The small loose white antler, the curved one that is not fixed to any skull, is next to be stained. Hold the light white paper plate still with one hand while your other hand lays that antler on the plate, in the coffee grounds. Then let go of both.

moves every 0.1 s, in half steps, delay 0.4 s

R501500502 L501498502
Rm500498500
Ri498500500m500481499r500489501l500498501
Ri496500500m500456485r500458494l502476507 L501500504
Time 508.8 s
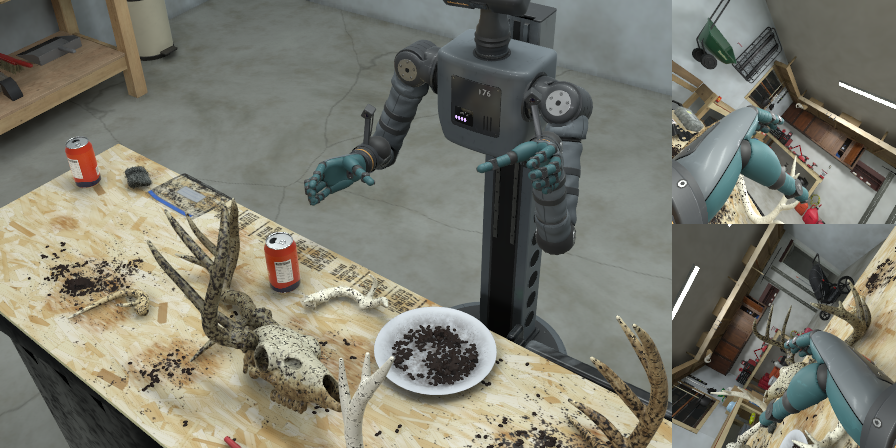C538 R480750601514483402401496487096t515488623i521606624m504606625r487607622l472604602e503798705 L551704541419488442443544570096t515512623i521394624m504394625r487393622l472396602e589786598

Ri495500500m502444462r502436467l506446496
Rm502457456r503448447l507438468
Ri498500500m502481468r502475456l504461454
Rl502488462
Rm500499494
Ri499499500m500500495r500501495l501500494 Lr500501500
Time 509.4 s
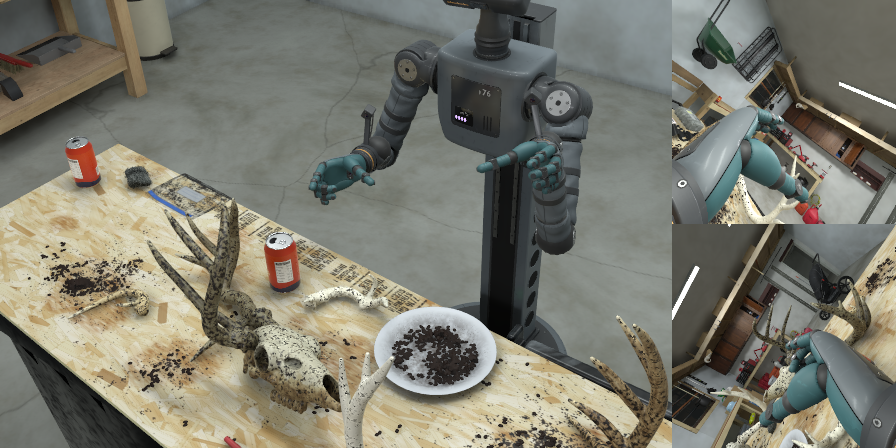C538 R480750601514483402401496487073t515488623i516605624m505548592r489543592l477551599e503798705 L551704541419488442443544570096t515512623i521394624m504394625r487393622l472396602e589786598

R500504497505498504500t500506501i499494501 L502512506498502494500t500494501i500506501m500506500r500506500l500504502
R500514490513494507500t500511501i500489501 L503536510496506485500t500489501i500511501m500512500r500512500l500509504
R498522481523488513500t500512501i500486501 L503564518492510473500t500489501i500512501m500512500r500512500
R498528474532484518500t500513500i500487500 L503588523489514460500t500488500i500512500m500512500r500512500
R498532471540480522500t500513500i500487500 L502602526486520450500t500488500i500511500m500512500r500512500l501505503
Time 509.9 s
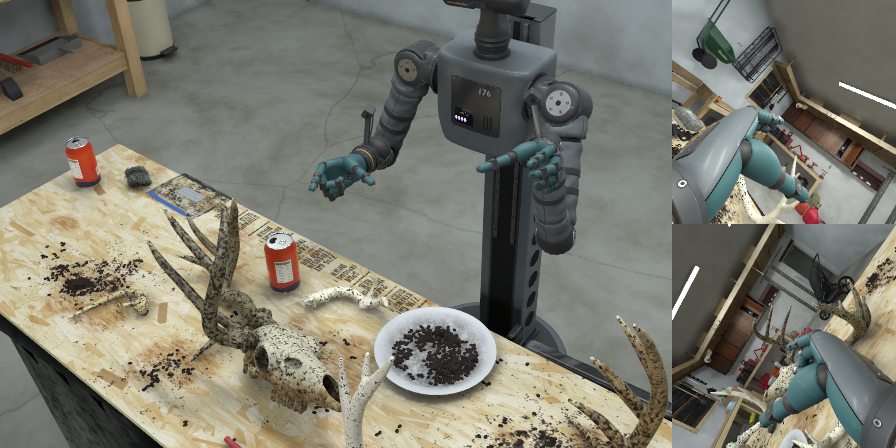C538 R480750601515485402401495486069t515489623i515603624m506544575r490540568l479539560e502798705 L551705541419489442444545570096t515511623i521396625m504395625r487395622l472396603e590787598

R498534471544478524500t500513500i500488500 L502606526484522444500t500488500i500511500m500512500r500512500l501510503e666474551
R498536471545478526500t500514500i500488500 L501610524485524438500t500488500i500511500m500512500r500511500l501513503
R498536471548478526500t500505500i500496500r500500499 L497612522485524435500t500495500i500502500m500501500r500505500
R499536473548478526500t500514498i501487498m500500497r500500497l500501498 L493610521484524437500t501485498i500507499m500503499r500504500l500507500
R499536473547478524500t500501500i500498500m501500500r500500499l500501500 L491612517484526437500t500499500i500502500m500502500l500503500
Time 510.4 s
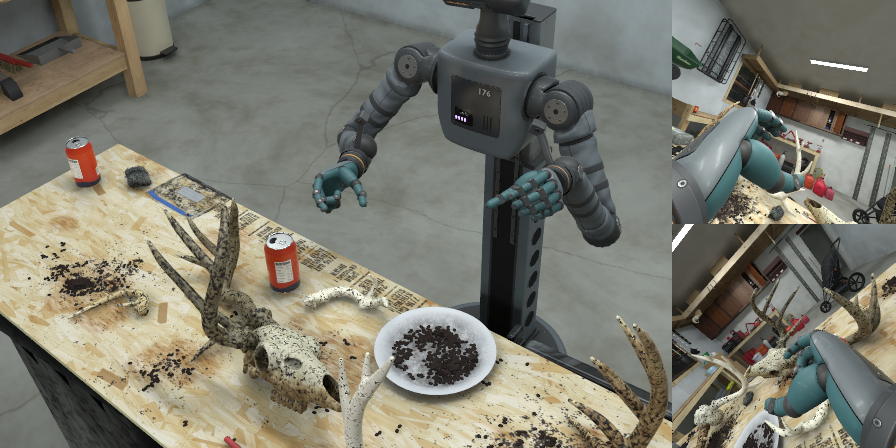C538 R480760594530519407407486467039t515509624i515582625m506544574r490540567l479539560e480784706 L552731547413517455478569569062t515492624i521415626m504415625r488415622l473408608e625790612

R503534475543480523500t500502500m500500501l500500501 L488610514485524438500t500495500i500505500m500504500
R504532476539480521500t500506499i500494499m500500501r501500500l501500500 L486608511486522443500t500488498i500509499m500507499
R505532481533482520500t500500501i500501500m500500501r500500501l500500501 L485598509488518451500t500502500i500499500m500501500
R506530485528486516500 L485584504489514460500i500497500
R507526489523490513500t500496501e497480464 L488564501492510471500
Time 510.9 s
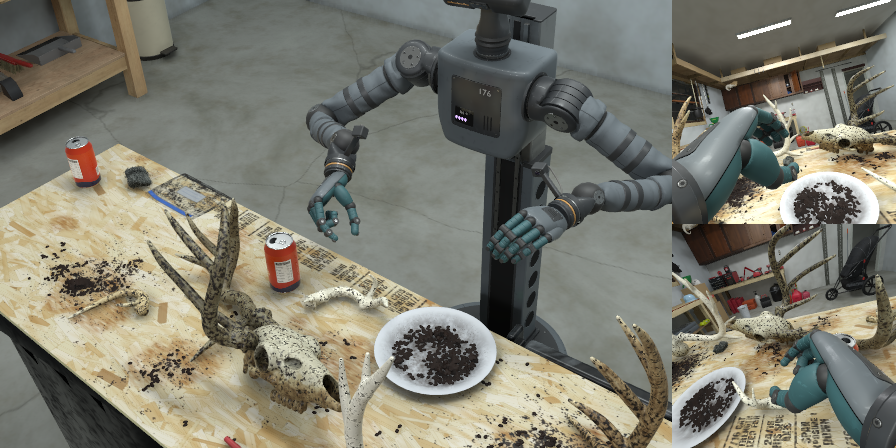C538 R479772586536564432420485443024t515520624i515573625m507543574r490540565l479539559e466767696 L550763552428561468538574556044t515481624i521423625m504422625r488422622l473420609e652765612

R504522492517492509500 L492546499495508481500
R503514498511494507500 L496528501497504490500
R503504500 L500510503499502496500
L501500504
hold
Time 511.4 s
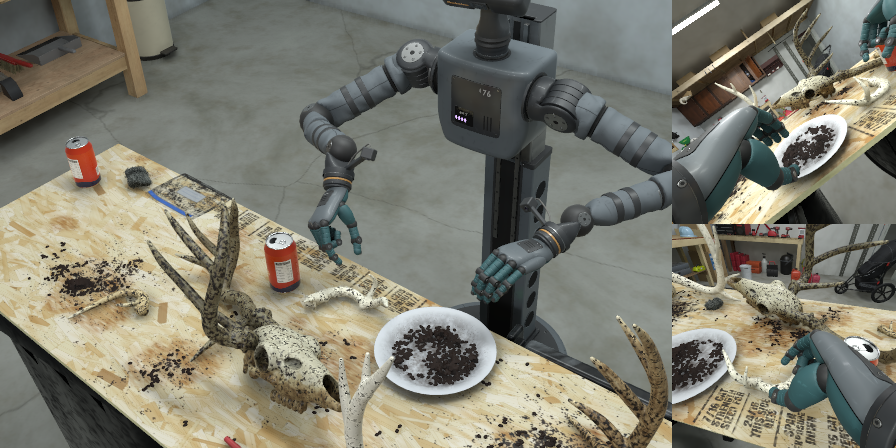C538 R480781583533583456429491430024t515520625i515574625m507543575r490540566l478539560e465761685 L547786553448580469568560543045t515483624i521423625m504423625r488422622l473420609e650756603

hold
hold
hold
L499496506
R498500504
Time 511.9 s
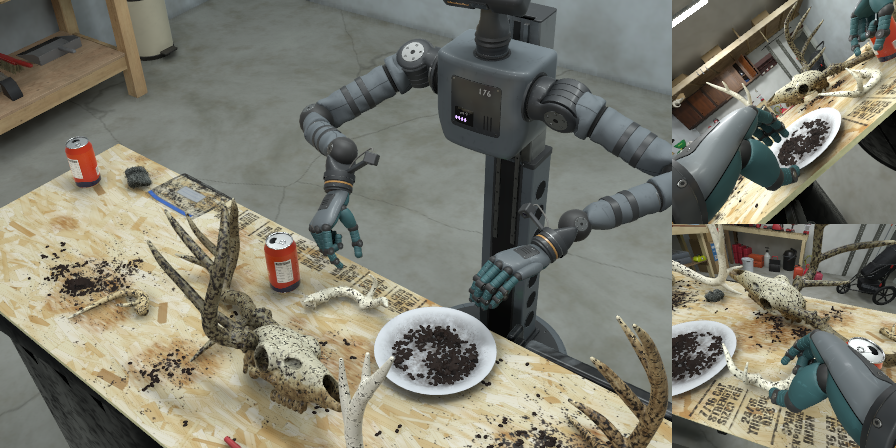C538 R481782582533585458431491429024t515520625i515574625m507543575r490540566l478539560e465760684 L547787553450581470569559542045t515483624i521423625m504423625r488422622l473420609e650756602

hold
L502498503
hold
R501500502 L502502503t500497500i500503500m500503500r500503500l500502500
R505506496501500502500 L502516496t500495500i500505500m500505500r500505500l500504500
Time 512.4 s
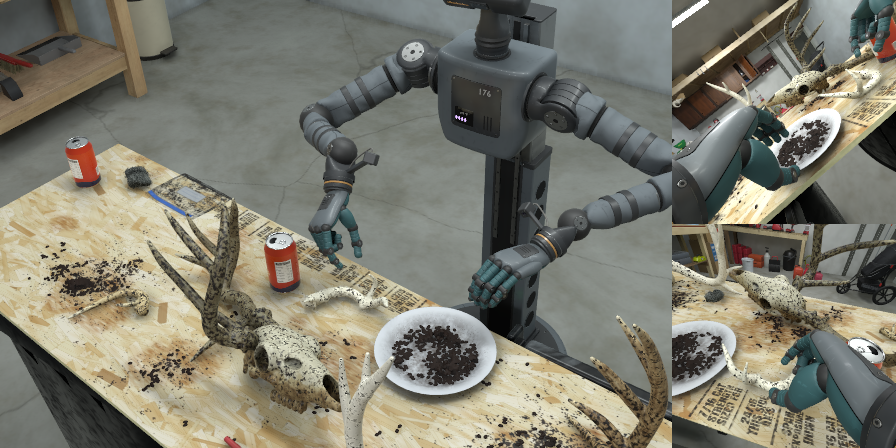C538 R480782582533584458430491429024t515520625i515574625m507543575r490540566l478539560e465761684 L547787553450581470569559542045t515483624i521423625m504423625r488422622l473420609e650756602

R508512491 L503532490r500505500
R510518487502500503500 L495536491t500496500i500505500m500505500r500505500l500504500
R513526487506500505500 L489532493t500497500i500504500m500505500r500505500l500504500
R510532487508500507500 L485524494t500497500i500505500m500505500r500505500l500504500
R509534488505500506500 L485518494t499497500i500505500m500505500r500505500l500504500
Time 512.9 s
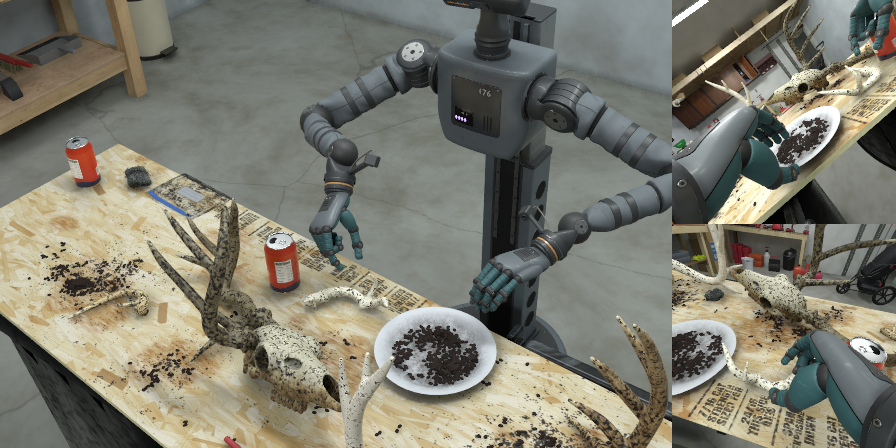C538 R481783581532585458430491429024t515520625i515574625m507543575r490540566l478539560e466761683 L547791551450581470569559542037t515479624i521427625m504427625r488426622l473423609e649758602

R508534494 L486510495t499497500i500504500m500505500r500505500l500504500
R505530496501500502500 L490506497t500496500i500505500m500505500r500505500l500504500
R503528498 Lt500496500i500505500m500505500r500505500l500505500
R503526500 L500500503t500496500i500505500m500505500r500505500l500505500
R501520502 L502500506t500496500i500505500m500505500r500505500l500505500
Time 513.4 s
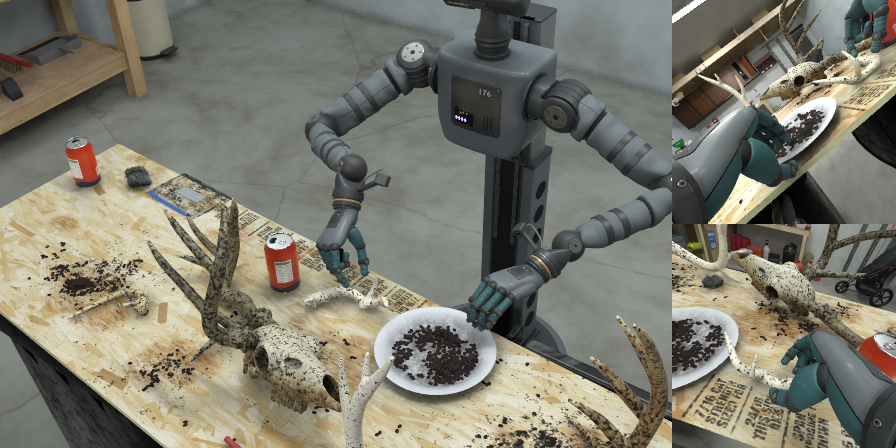C538 R484792577528588462431491428024t515520625i515574625m507543575r490540566l478539560e469764678 L543797549450581470569559542026t515475624i521434625m504434625r488434622l473429609e644764601

R500516503 L505500506t500496500i500505500m500505500r500505500l500505500
R501512502 Lt500496500i500505500m500505500r500505500l500506500
R501508502 L504498505t500496500i500505500m500505500r500505500l500506500
Lt500495500i500505500m500505500r500505500l500506500
Lt499500500i500505500m500505500r500505500l500506500
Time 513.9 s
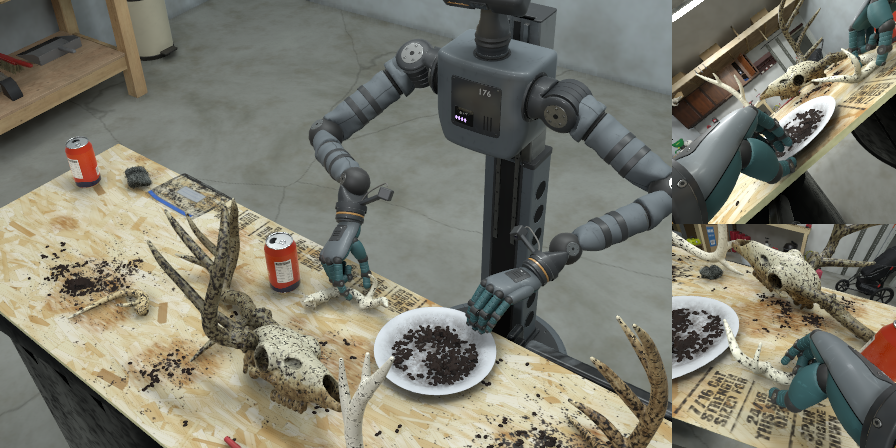C538 R484799577528589463431492428024t515520625i515574625m507543575r490540566l478539560e470767678 L543798549450581470569559542012t515469624i521442625m504443625r488442622l473437609e644764601

Lt500496499i500501499m500501499r500505500l500507500
Lt501493498i500501499m500501498
hold
Lt501491498i500503499m500503499r500502499l500503500
L501502502t500492498r500503499
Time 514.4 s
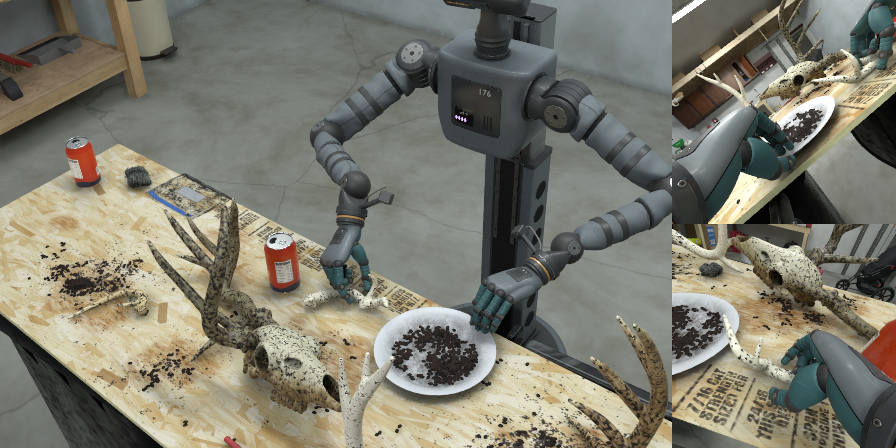C538 R484800577528589463431492428024t515520625i515574625m507543575r490540566l478539560e471768678 L543798549450581469569559542006t515468625i521447626m504446626r488449622l472446610e644764601

hold
Li500502500
hold
Lr501503499
Rt500502500
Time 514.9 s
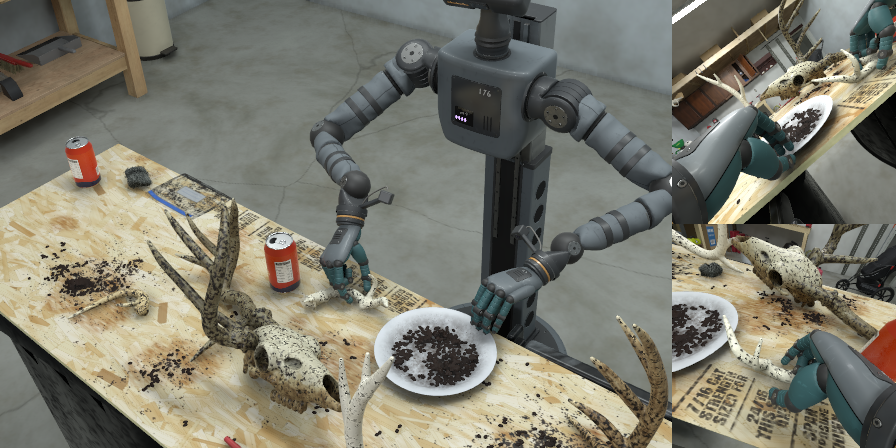C538 R484800577528589463431491428024t515520625i515574625m507543575r490540566l478539560e471768678 L543798549449581469569559542004t515466625i521448625m504447625r487450622l472451610e644764601

R500500503t500507500i500496501
R500502503
Rt500506500i500496500
Rt500505500i500493500
Rt500505500i500493500
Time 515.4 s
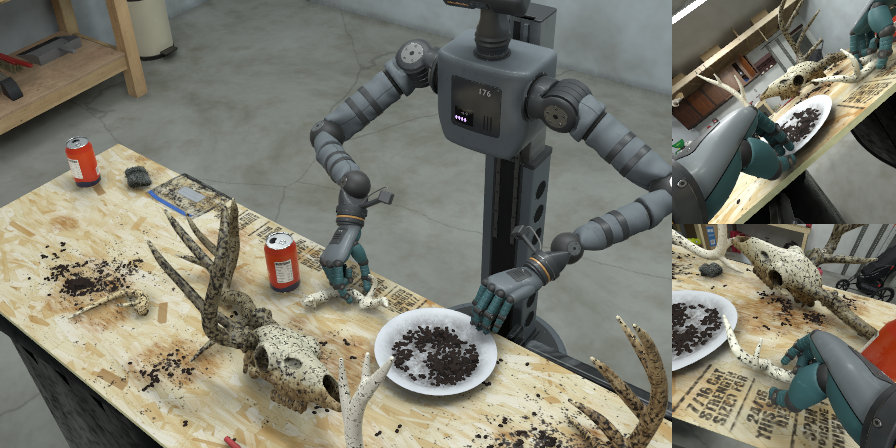C538 R484800577528589463431491428022t515522625i515573625m507543575r490540566l478539560e471768678 L543798549450581469569559542004t515466625i521448625m504447625r487450623l472451610e644764601

Rt500505500i500494500
Rt500504500i500493500
Rt500502500i500497500
Rt500508497i501490497m500500499r500500499l501500499
Rt501517494i503482493m500500497r500500497l501500497
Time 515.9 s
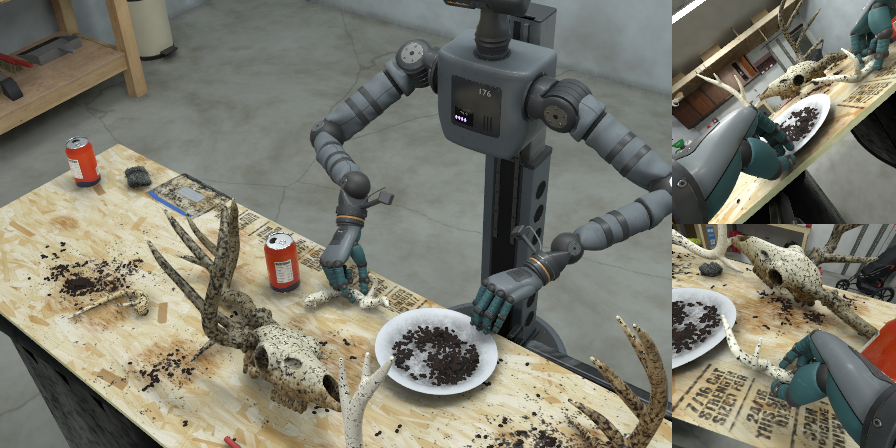C538 R484800577528589463431491428009t515530625i515565626m507543575r490540566l478539560e471768678 L543798549450581469569559542004t515466625i521448625m504447625r487450622l472451610e644764601

Rt502523491i504477490
Ri504479491m500500497r500500497
R501492502t502523492i504479492m500500497r500500497l501500498
R501480502m500500497l501500498
R503464500m500500497r500500497l500500498
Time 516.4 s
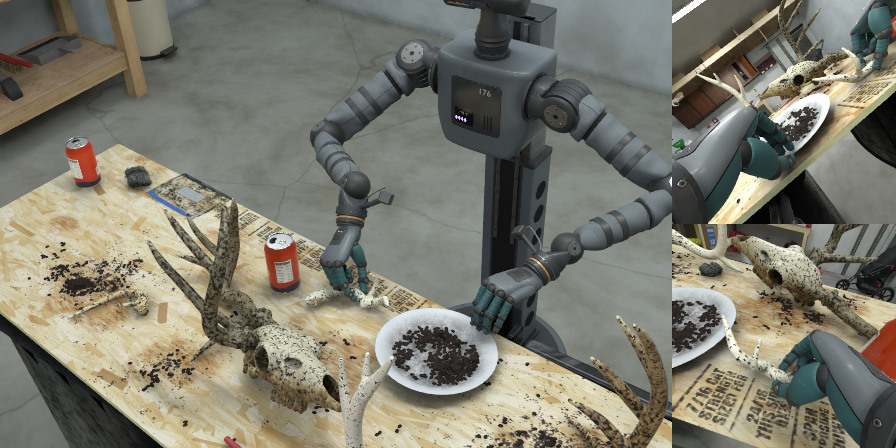C538 R484800577528589463431492428006t515531624i515561625m507544572r490540564l479539558e471768678 L543798549450581469569559542004t515466625i521448626m504447625r488451622l472451610e644764601

R504454499i502478491m500500497r500500497l500500498
R506456498e493476485
R505464496t503522492m500500497r500501497l500501498
R503478498
R503490500m500500497l500501498
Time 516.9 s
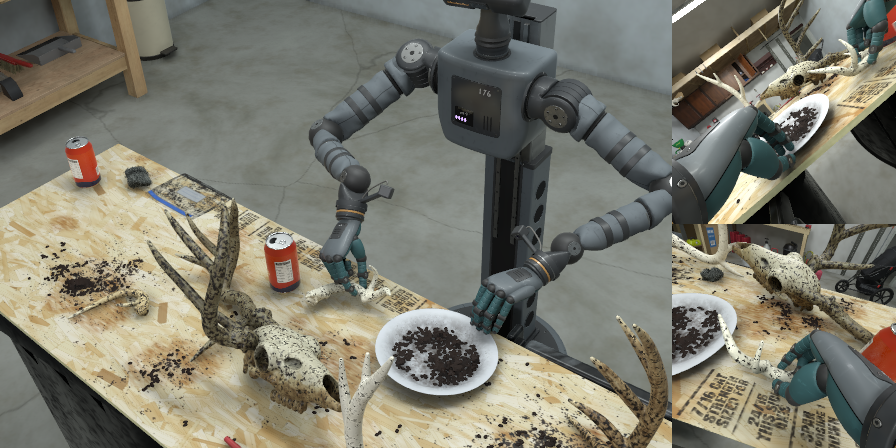C538 R485792576528589463431491428005t515532624i517562626m507544567r490540560l479540554e470766676 L543798549450581469569559542003t515466624i521448625m504447625r488451622l472451610e644764601

hold
Rm500501498r500501499l500501498
hold
R508494494
R522488480500498500500r499501499 L500498503
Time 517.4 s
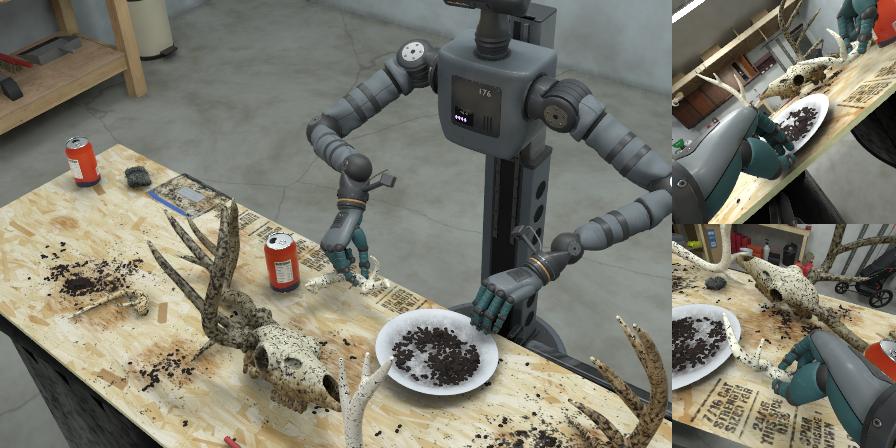C538 R486788575528589463431492428005t515532624i516561625m507544564r490541557l478541552e469763674 L543798549450581470569559542003t515466624i521448625m504447625r488451622l472451610e644764601

R541482465498496501500 L501496502
R554480453498494501500 L501496502m500502500r500503498
R564480443500492500500 L501496504i499503499
R567484440500490500500 L501496504m500501500
R569488439498490501500e547478433 L500496503m500502499
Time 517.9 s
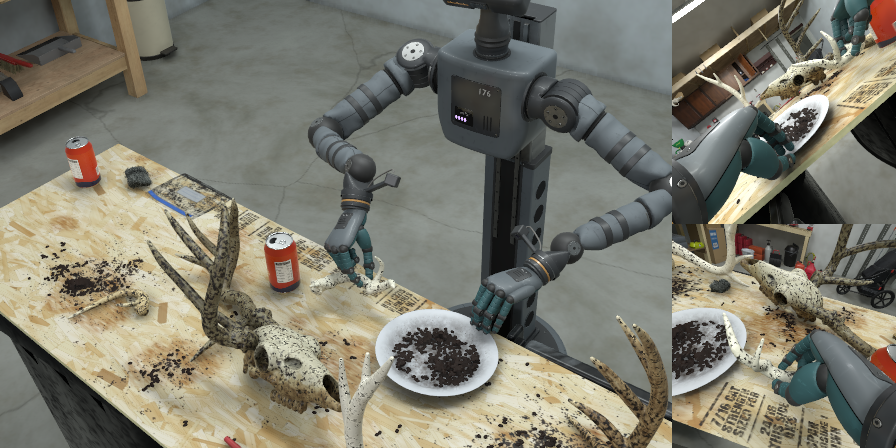C538 R491786571528589463432491427006t515532624i516561625m507545563r490542556l478542551e471762669 L543798549450581470569559542001t515463624i521448625m504448625r488451622l472451610e644764601

R569494439498490501500
R567502440500492500500
R569512442500492500500e564478443 Lr500499501
R562524447498494501500e559470452
R550538456497496500500e553474461
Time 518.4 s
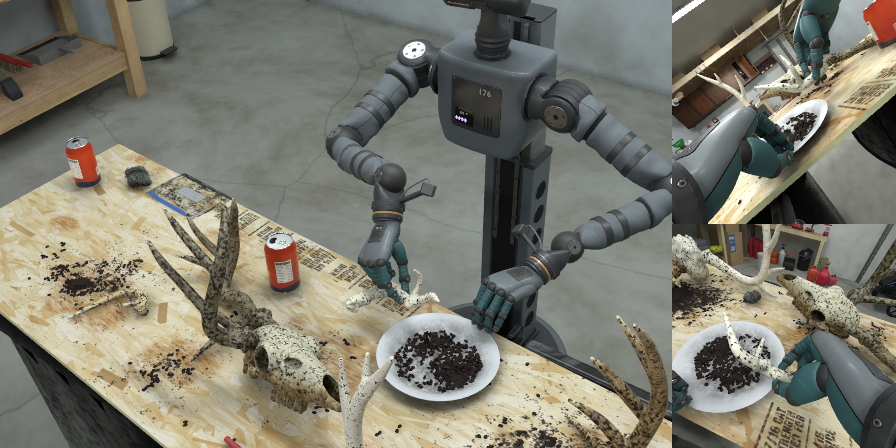C538 R509783553531589466439491421006t516532624i516561625m507545563r490542556l478542551e484758651 L543797549450581470569559542000t515460623i520450625m504450625r487453620l472451610e645764601

R532548473e543488474
R514550489e529500485
R504544499e518504491
R500532503500500500500e514504495
R500516503
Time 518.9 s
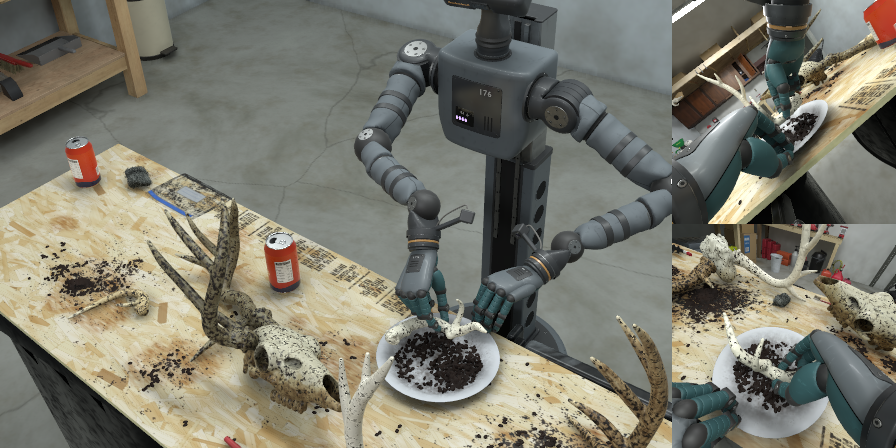C538 R525792539533589468443491418006t516532624i516561625m507545563r490542556l478542551e499752639 L543797549450581470569559542000t515460623i520450625m504450625r487452621l472451610e645764601

hold
hold
R499500506
hold
hold
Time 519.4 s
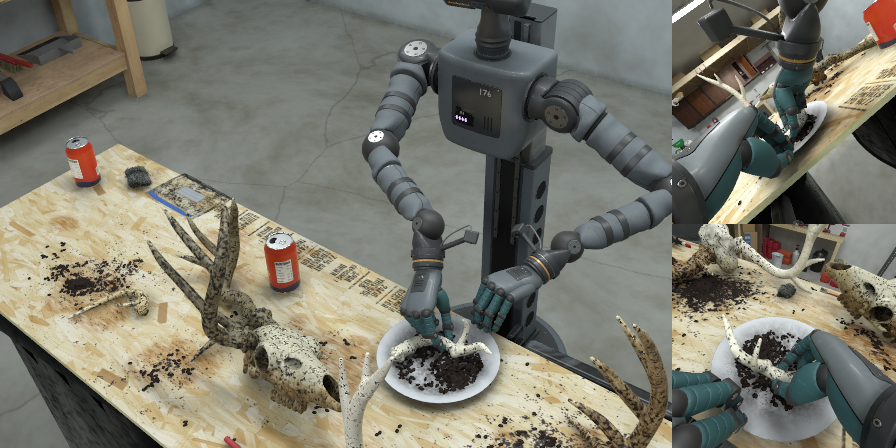C538 R525799538533589468443491418006t516532624i516561625m507545563r490542556l478542551e501753638 L543797549450581470569559542000t515460623i520450625m504450625r487452621l472451610e644764601

hold
hold
hold
hold
hold
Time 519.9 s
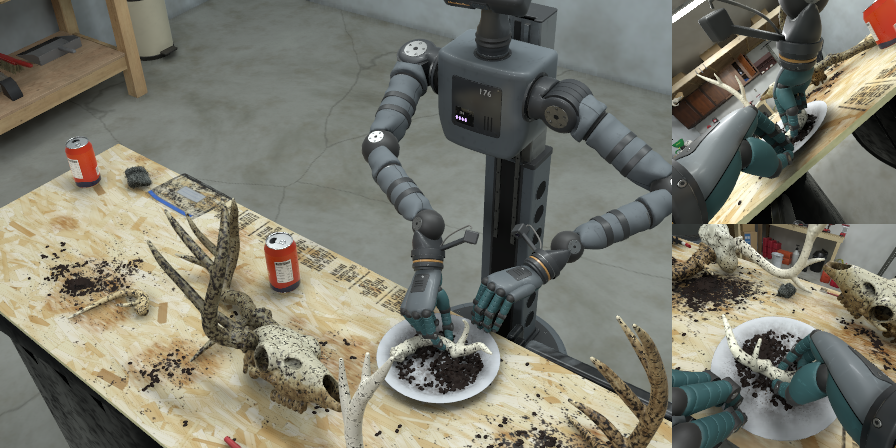C538 R525799538533589468443491418006t516532624i516561625m507545563r490542556l478542551e501753638 L543797549450581470569559542000t515460623i520450625m504450625r487452621l472451610e644764601

hold
hold
hold
hold
hold
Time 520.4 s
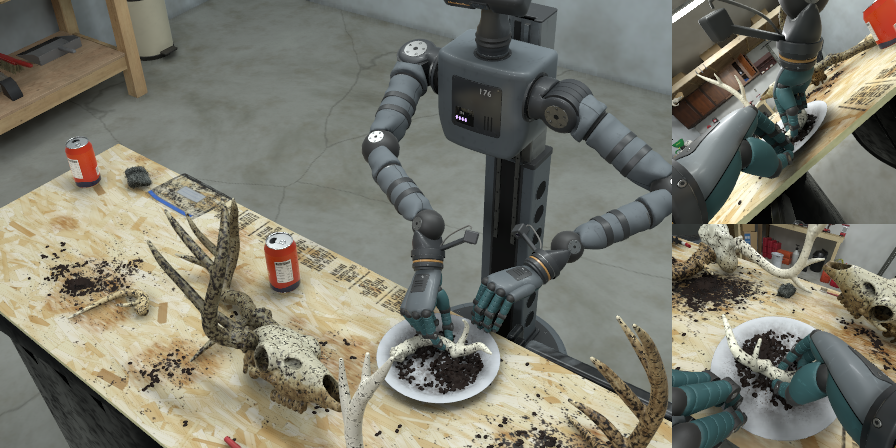C538 R525799538533589468443491418006t516532624i516561625m507545563r490542556l478542551e501753638 L543797549450581470569559542000t515460623i520450625m504450625r487452621l472451610e644764601

hold
hold
hold
hold
hold
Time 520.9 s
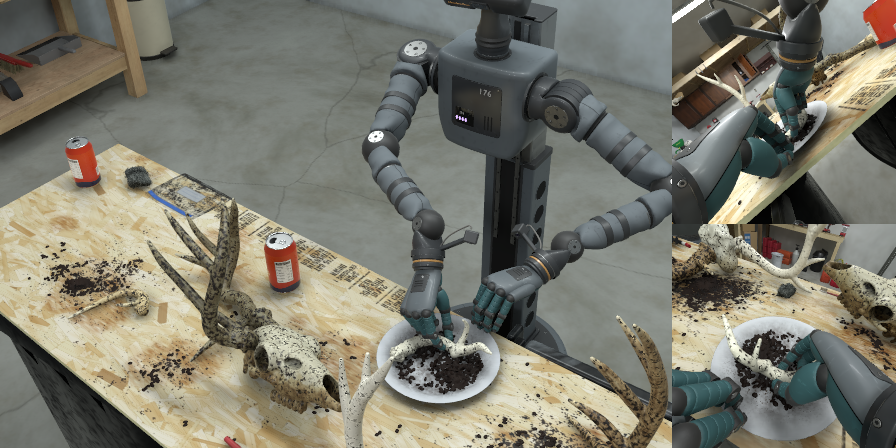C538 R525799538533589468443491418006t516532624i516561625m507545563r490542556l478542551e501753638 L543797549450581470569559542000t515460623i520450625m504450625r487452621l472451610e644764601

hold
hold
hold
hold
hold
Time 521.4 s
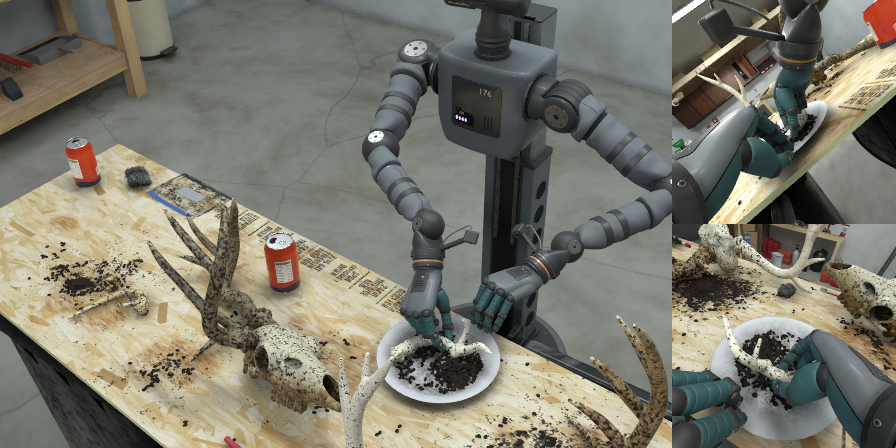C538 R525799538533589468443491418006t516532624i516561625m507545563r490542556l478542551e501753638 L543797549450581470569559542000t515460623i520450625m504450625r487452621l472451610e644764601

hold
hold
hold
hold
hold
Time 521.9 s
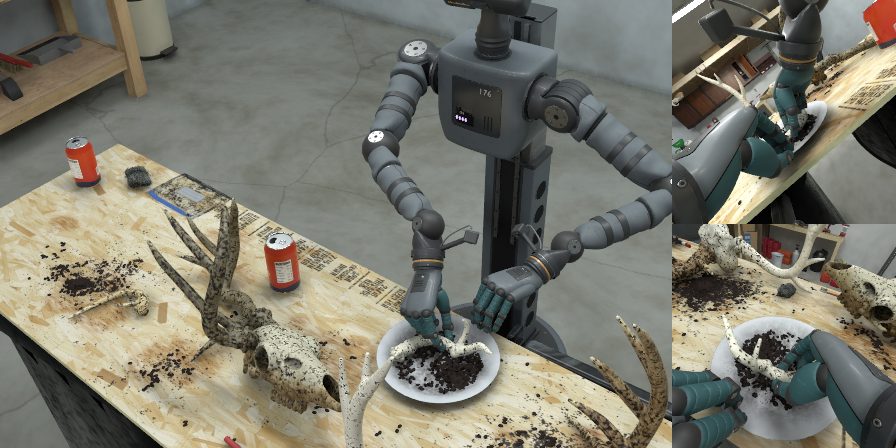C538 R525799538533589468443491418006t516532624i516561625m507545563r490542556l478542551e501753638 L543797549450581470569559542000t515460623i520450625m504450625r487452621l472451610e644764601

hold
hold
hold
hold
hold
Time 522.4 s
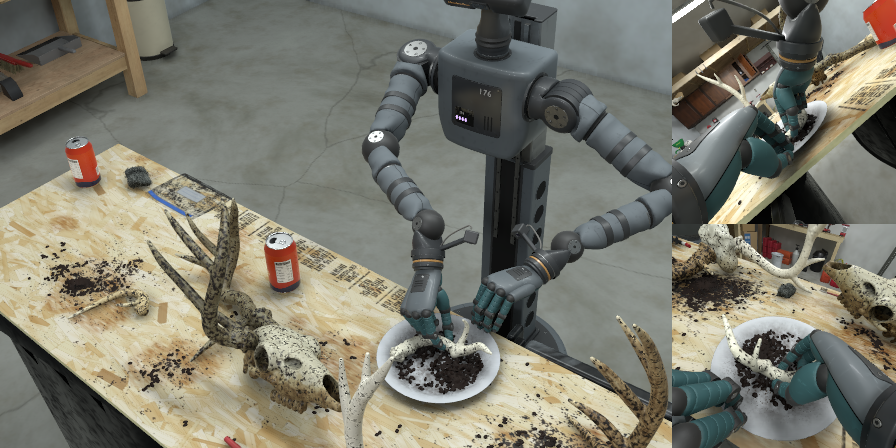C538 R525799538533589468443491418006t516532624i516561625m507545563r490542556l478542551e501753638 L543797549450581470569559542000t515460623i520450625m504450625r487452621l472451610e644764601

hold
hold
hold
hold
hold
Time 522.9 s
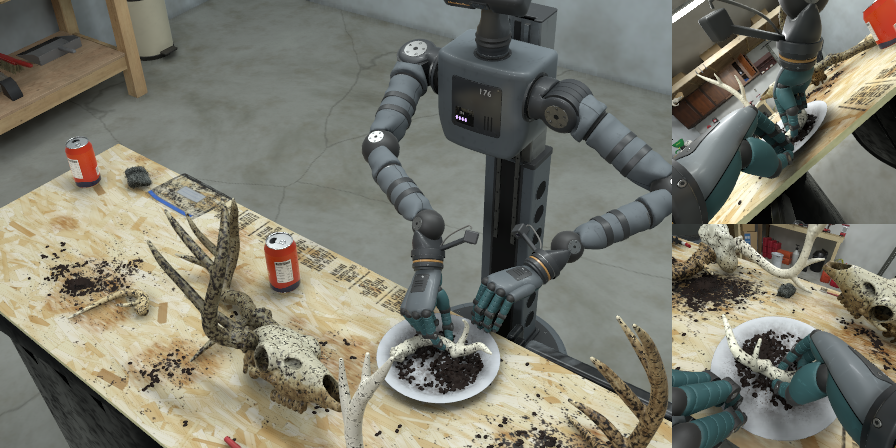C538 R525799538533589468443491418006t516532624i516561625m507545563r490542556l478542551e501753638 L543797549450581470569559542000t515460623i520450625m504450625r487452621l472451610e644764601

hold
hold
hold
hold
hold
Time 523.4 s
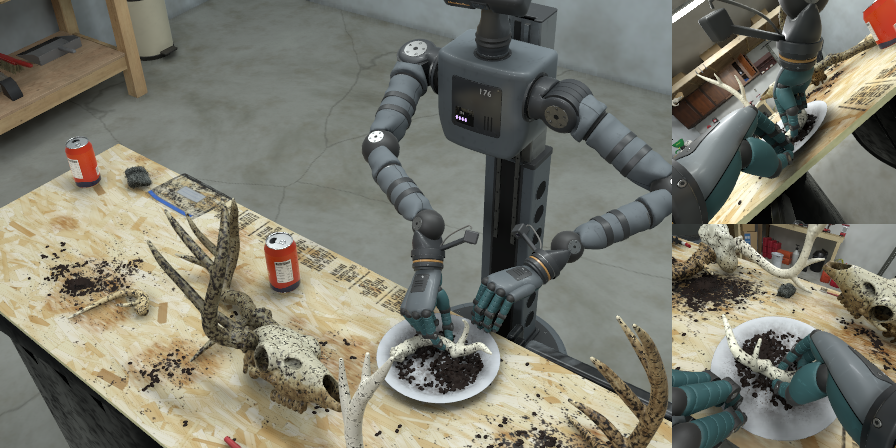C538 R525799538533589468443491418006t516532624i516561625m507545563r490542556l478542551e501753638 L543797549450581470569559542000t515460623i520450625m504450625r487452621l472451610e644764601

hold
hold
hold
hold
hold
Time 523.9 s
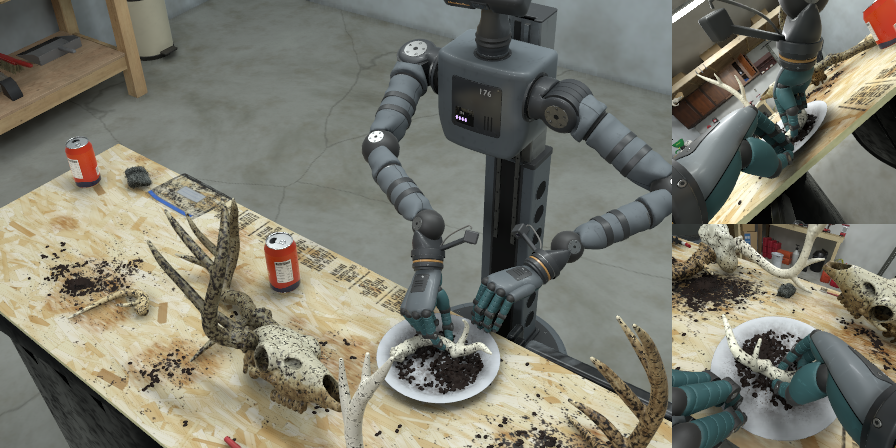C538 R525799538533589468443491418006t516532624i516561625m507545563r490542556l478542551e501753638 L543797549450581470569559542000t515460623i520450625m504450625r487452621l472451610e644764601

hold
hold
hold
hold
hold
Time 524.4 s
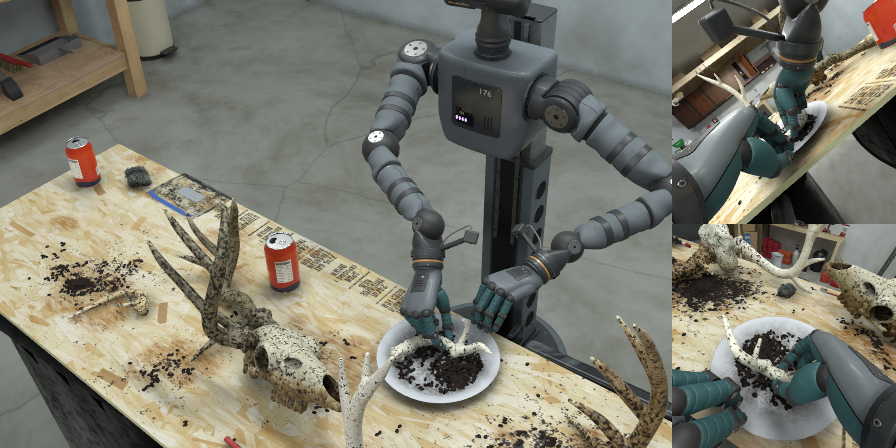C538 R525799538533589468443491418006t516532624i516561625m507545563r490542556l478542551e501753638 L543797549450581470569559542000t515460623i520450625m504450625r487452621l472451610e644764601

hold
hold
hold
hold
hold
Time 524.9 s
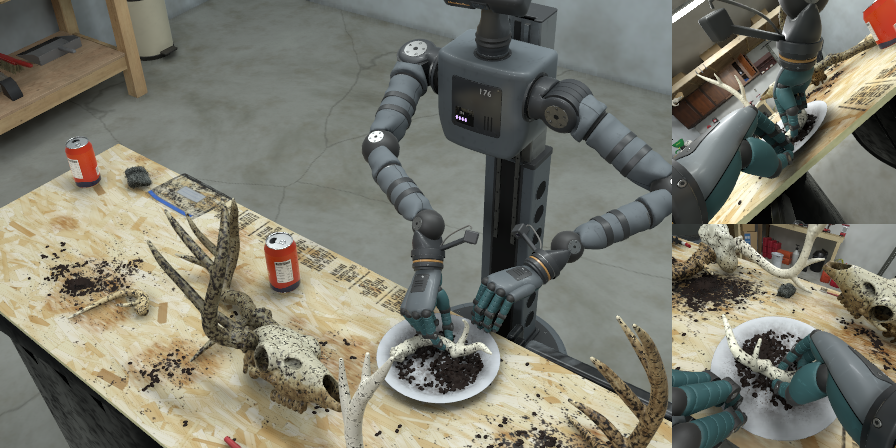C538 R525799538533589468443491418006t516532624i516561625m507545563r490542556l478542551e501753638 L543797549450581470569559542000t515460623i520450625m504450625r487452621l472451610e644764601

hold
hold
hold
hold
hold
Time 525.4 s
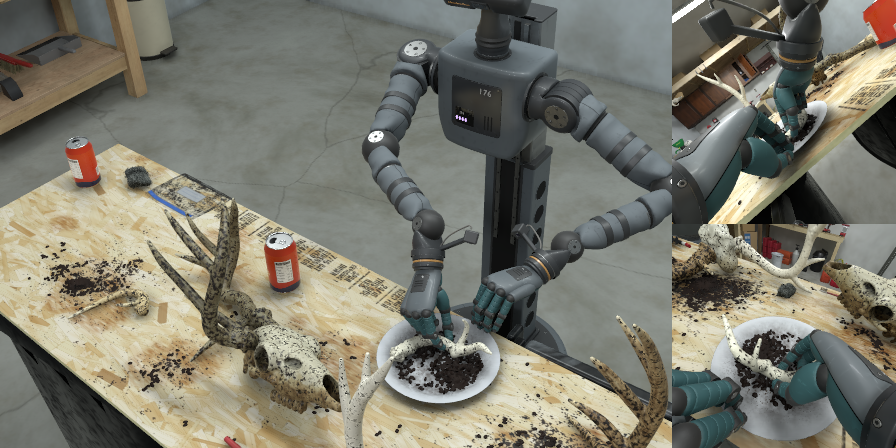C538 R525799538533589468443491418006t516532624i516561625m507545563r490542556l478542551e501753638 L543797549450581470569559542000t515460623i520450625m504450625r487452621l472451610e644764601

hold
hold
hold
hold
hold
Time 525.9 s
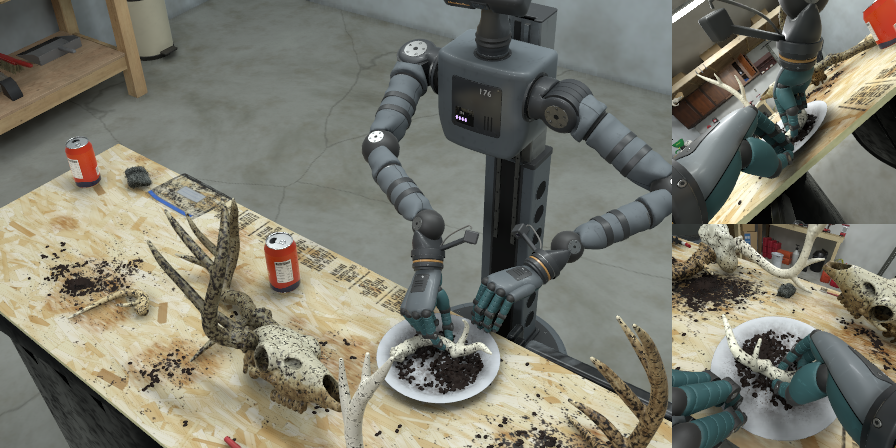C538 R525799538533589468443491418006t516532624i516561625m507545563r490542556l478542551e501753638 L543797549450581470569559542000t515460623i520450625m504450625r487452621l472451610e644764601

hold
hold
hold
hold
hold
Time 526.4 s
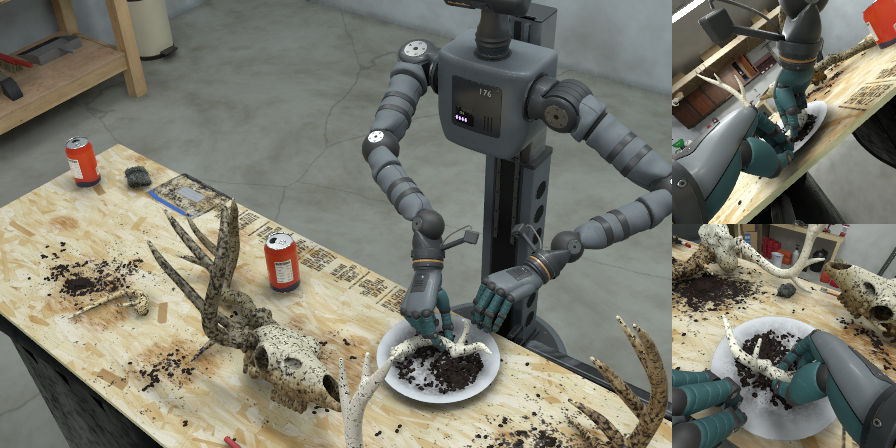C538 R525799538533589468443491418006t516532624i516561625m507545563r490542556l478542551e501753638 L543797549450581470569559542000t515460623i520450625m504450625r487452621l472451610e644764601

R501494504
R501488504
R500480503
R500476503
R500478503
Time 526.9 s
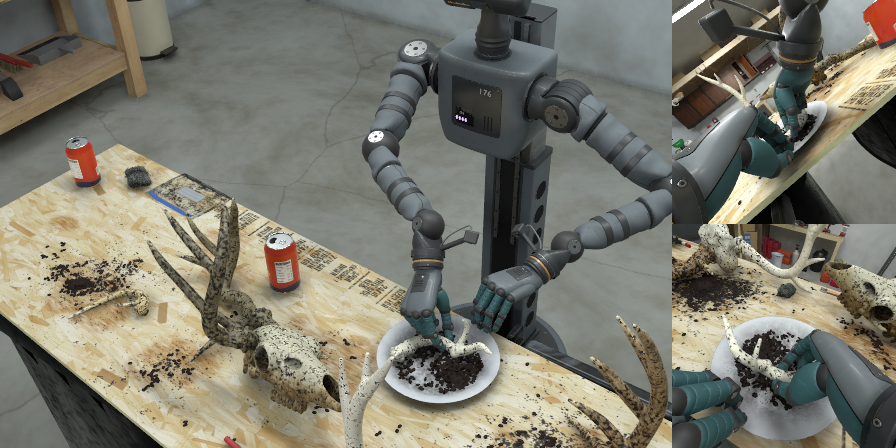C538 R525799538533589468443491418006t516532624i516561625m507545563r490542556l478542551e501753638 L543797549450581470569559542000t515460623i520450625m504450625r487452621l472451610e644764601

R499482506
R501488504
hold
hold
hold
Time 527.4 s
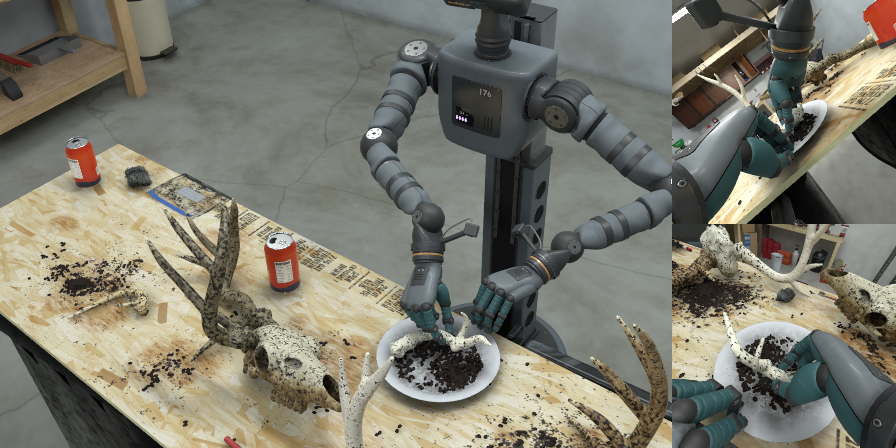C538 R525794538533589468443491418006t516532624i516561625m507545563r490542556l478542551e500751638 L543797549450581470569559542000t515460623i520450625m504450625r487452621l472451610e645764601

hold
R499498506
R501498507
hold
hold
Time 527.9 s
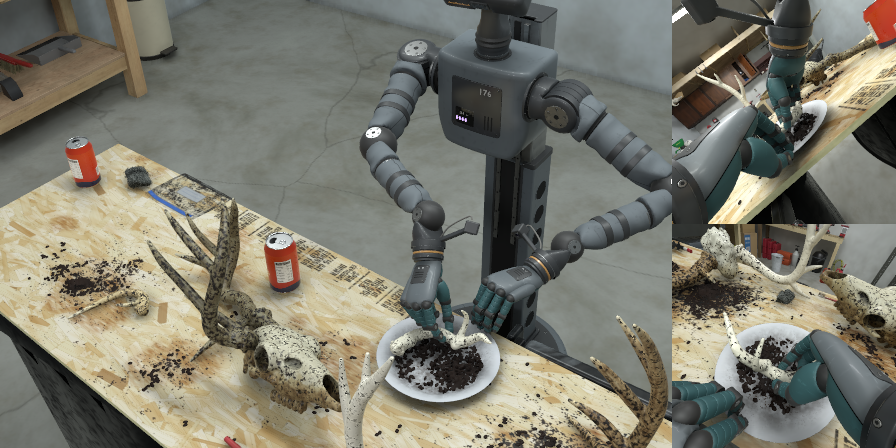C538 R525794538533589468443491418006t516532624i516561625m507545563r490542556l478542551e500750638 L543797549450581470569559542000t515460623i520450625m504450625r487452621l472451610e645764601

hold
R498498501 L504502505500496500500t500499500
R499498498 L508504504500494500500t500499500i500501500
R499498496 L506506501500492500500t500501500i500499500m500499500r500499500l500499500
R501498494500498500500 L502506499500490500500t500502500i500498500m500498500r500498500l500498500
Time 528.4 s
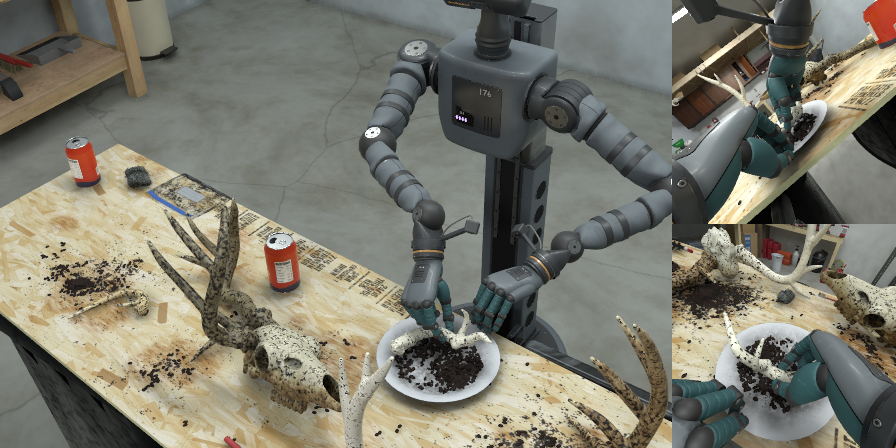C538 R525794539533589468443491418006t516532624i516561625m507545563r490542556l478542551e499751638 L543797549450581470569559542000t515460623i520450625m504450625r487452621l472451610e645764601

R501496494 L498504494497492500500t500503500i500497500m500497500r500497500l500497500
R499496496498498501500 L493500491499492498500t500503500i500497500m500496500r500496500l500496500
R499498496 L486498488500494500500t500510500i500489500m500491500r500493500l500491500
R499500498 L485498491t500512501m500489500r500488500l500488500
R499498498 L489498493500498500500m500489501r499489501
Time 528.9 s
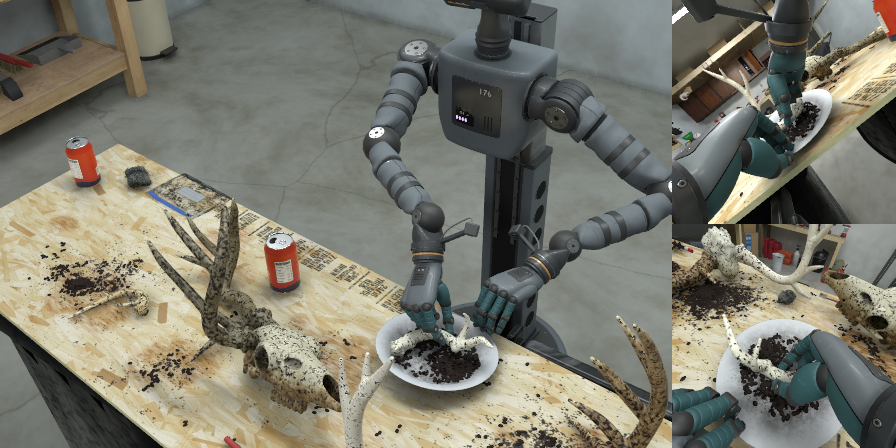C538 R525794536533589468444492418006t516532624i516561625m507545563r490542556l478542551e502750637 L544799548452581466566559547000t515462623i520448625m504448624r487451621l472449610e644769604

R500498500 L492498496t500502501m500495501r500491500l500493500
Lt500499501m500499501
R501498504499498498500 Lt500498501r501499500
Lm500501500
R498498504500500500500
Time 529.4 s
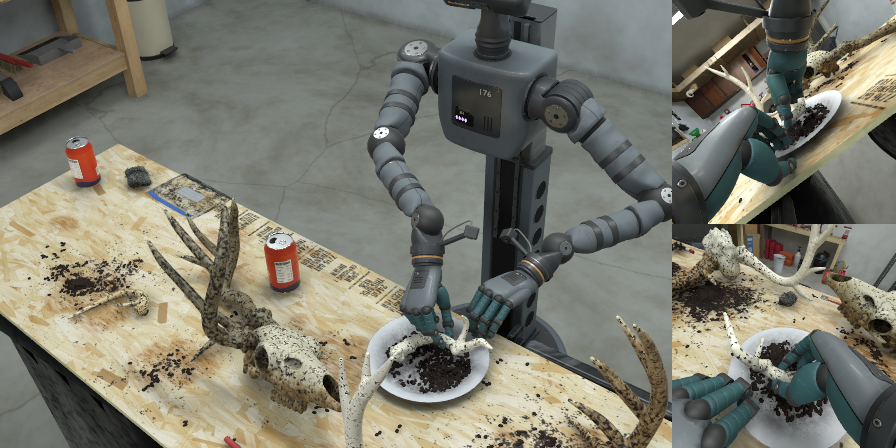C538 R525794535533589468445491417006t516532624i516561625m507545563r490542556l478542551e504750636 L541798545453581464564559549021t515473624i520437625m504435625r487437622l472436610e640772603

hold
Lt501500500
L500500503500502500500
R495498506 L494500502500506500500
R491498507 L492498499500512500500t500501500
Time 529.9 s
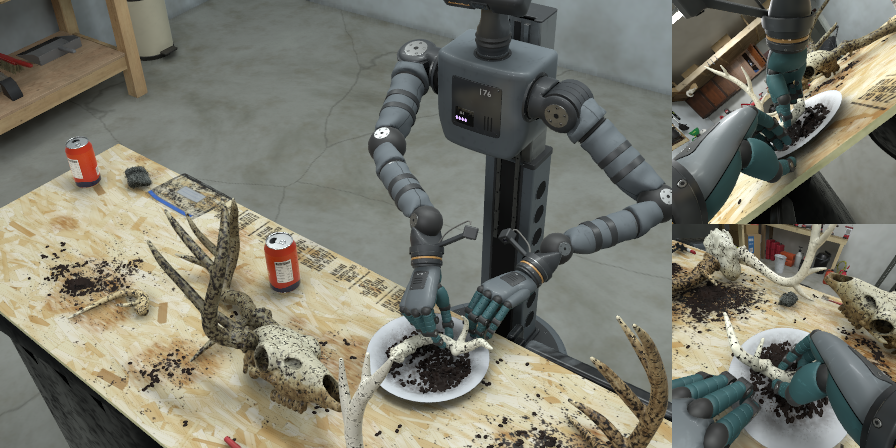C538 R525794534534589468445491417006t516532624i516561625m507545563r490542556l478542551e504750636 L541798545453581464564559549019t515470625i520437625m504436625r488436622l472434610e640772603

R488498507 L492498499500514500500
R488498507 L493498498498512501500
R488498507 L494500499
R489498509 L496500501500502500500t500501500
R491498507500498500500 L497498502
